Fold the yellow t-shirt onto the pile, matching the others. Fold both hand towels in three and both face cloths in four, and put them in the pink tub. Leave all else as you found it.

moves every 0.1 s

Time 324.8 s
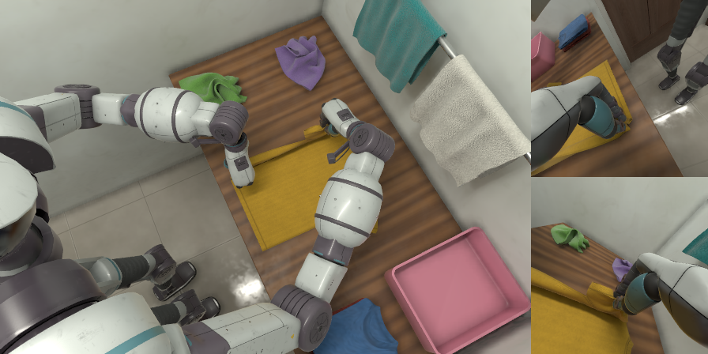C571 R545757384493597523468476592000t521546654i529564655m506559654e517726248 L475772352486595527455470584000t520453653i529436655m505440654e368730385

hold
R500501499 L499501499
hold
hold
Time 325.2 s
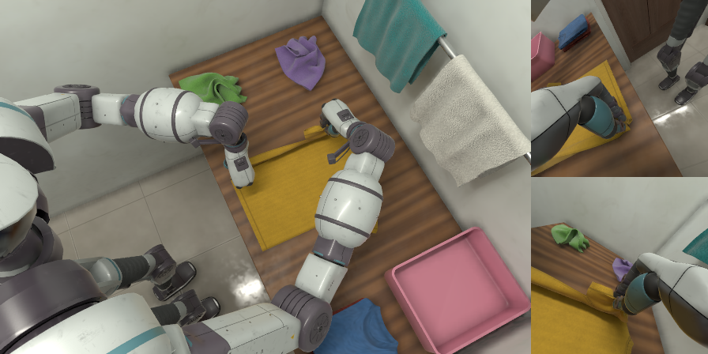C571 R545757384493597523468476592000t521546654i529564655m506559654e517726248 L475772352486595527455470584000t520453653i529436655m505440654e368730385

hold
hold
hold
R504503492503500501500 L501501497503500502500
R507505485506500502500 L502501495506500503500
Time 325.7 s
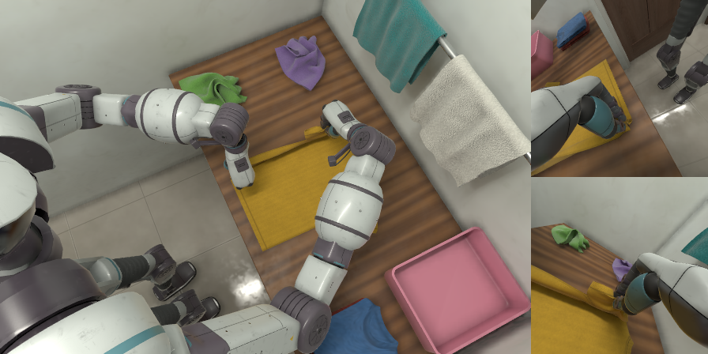C571 R546758382492596525468474591000t521546654i529564655m506559654e517726246 L475773351484594529455467583000t520453653i529436655m505440654e369730385

R509508480507500503500 L503501494507500504500
R510508480508500503500 L503501493507500503500
R510510480508500504500 L502502493507500504500
R509512480509500504500 L502502493508500504500
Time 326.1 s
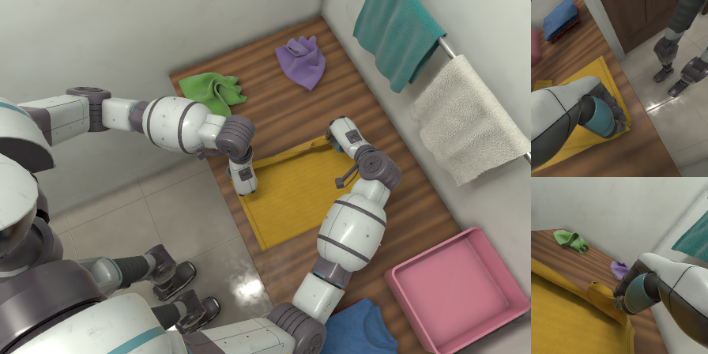C571 R550761374487592536470462587000t521546654i529564655m506559654e514730238 L476773349479590539457456579000t520453653i529436655m505440654e375731383

R509513480509500503500 L504502493508500504500
R509515480509500503500 L504503491508500505500
R509515481509500503500 L504504491508500505500
R509516482508500503500 L504504491508500504500
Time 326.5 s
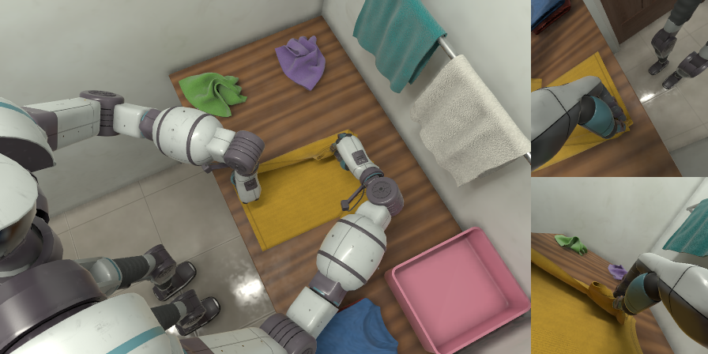C571 R554767366484586548471449581000t521546654i529564655m506559654e508734231 L478774346473583549461444573000t520453653i529436655m505440654e383732381

R508518484507500503500 L504506492508500504500
R507518486507500503500 L504506491507501504500
R507518487507500502500 L504505492507500503500
R507517488506500502500 L504505492506500503500
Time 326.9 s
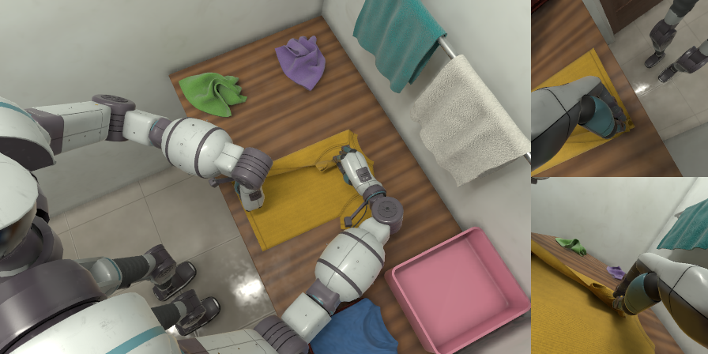C571 R557774361481580557473440575000t521546654i529564655m506559654e504737230 L479776343469576557464435567000t520453653i529436655m505440654e390734378

R504511492 L502504495504500502500
Re501500497
hold
hold
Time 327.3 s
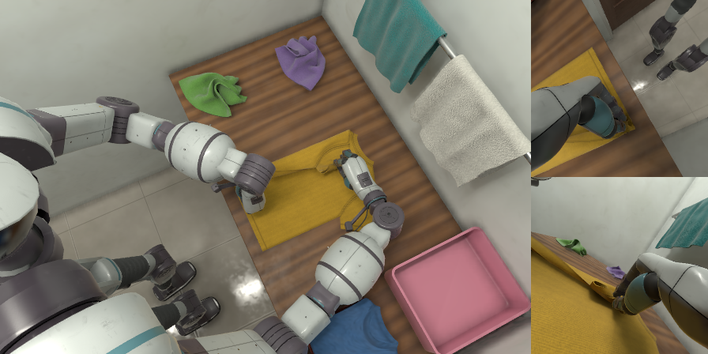C571 R557776359480579558474439574000t521546654i529564655m506559654e504738229 L479777342468574559465433565000t520453653i529436655m505440654e393735377

hold
hold
hold
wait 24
R498501503 L498500503
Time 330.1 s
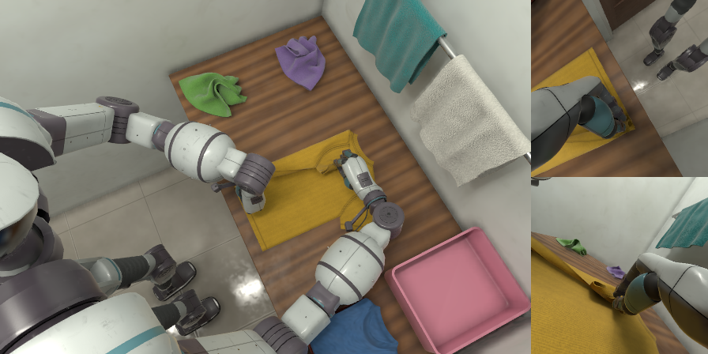C571 R557776359480579558474439575000t521546654i529564655m506559654e504738229 L479777342468574559465433566000t520453653i529436655m505440654e393735377

R497502507 L497500506
R496503509 L496500508
R496503509 L497501507
R497502505 L498501505
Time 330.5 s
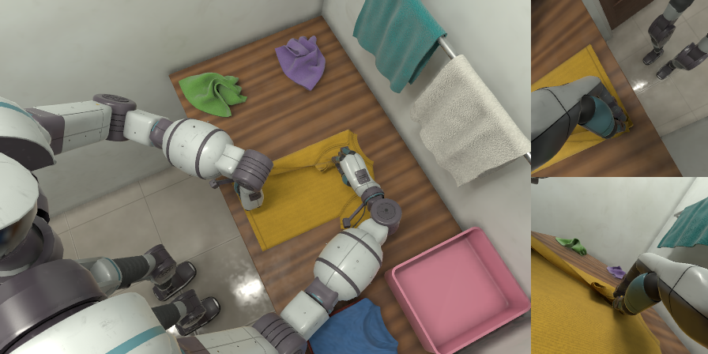C571 R556777363480579558474439575000t521546654i529564655m506559654e503738232 L478777345468574559465433566000t520453653i529436655m505440654e391734379

hold
hold
hold
hold
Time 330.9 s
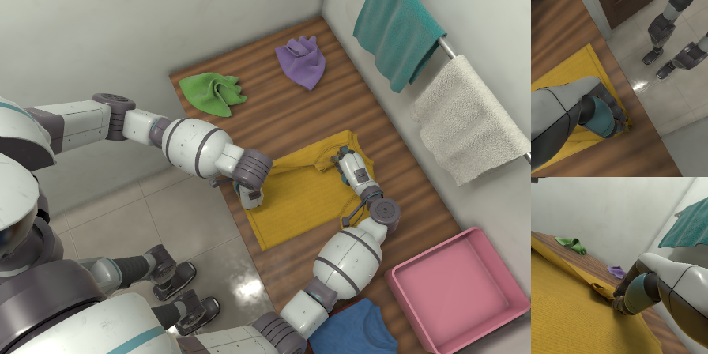C571 R555777363480579558474439575000t521546654i529564655m506559654e503738232 L478777345468574559465433566000t520453653i529436655m505440654e390734379

Rt504534485 L500499499t505467486i499524489
R501499499t503525490i500486494m500498497 L501499498t504477491i500515494m501502498
R501499498t501505497i500503499m500511500 L501499498t502496497i500498498m501490500
R501499497t500491499i500515499m500515500 L501499498t500510499i499486499m501487500
